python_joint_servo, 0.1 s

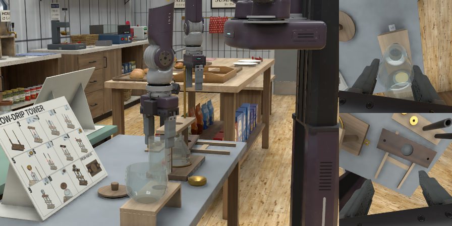R joints 41 13 71 96 34 0 84, 236 -339 257, 0 0 -100, 35 -94 0, 84. L joints 26 51 35 90 2 4 22, 365 336 197, 0 0 -100, -76 65 0, 59. Torso joints 911. Base. Camera 354 1727 527, -1 -98 -18, -100 1 -1
right.servo_j([0.709, 0.225, 1.239, 1.679, 0.600, 0.000, 1.473])
right.gripper.move(0.084)
left.servo_j([0.453, 0.895, 0.612, 1.569, 0.038, 0.062, 0.378])
left.gripper.move(0.059)
torso.move(0.911)
base.move(0.000, 0.000, 0.000)

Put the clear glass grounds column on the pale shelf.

right.servo_j([0.709, 0.227, 1.237, 1.679, 0.600, 0.000, 1.473])
left.servo_j([0.431, 0.873, 0.612, 1.589, 0.027, 0.064, 0.393])
left.gripper.move(0.051)
